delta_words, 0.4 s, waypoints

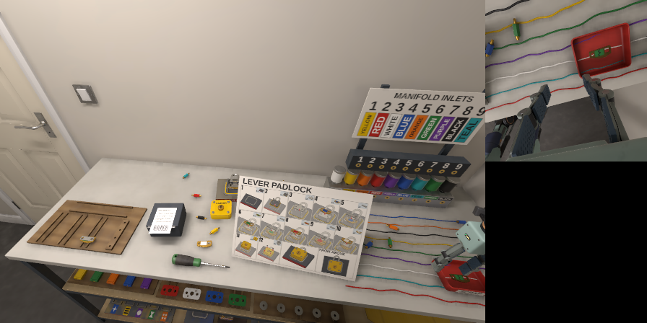R 623 655 306, 2 100 1, 99 -1 -14, 65. Base. Camera 772, 0 63 77, 100 0 0

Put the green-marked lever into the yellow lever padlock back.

R left 126 near 10 tipnear 1 tipleft 1 B500500500
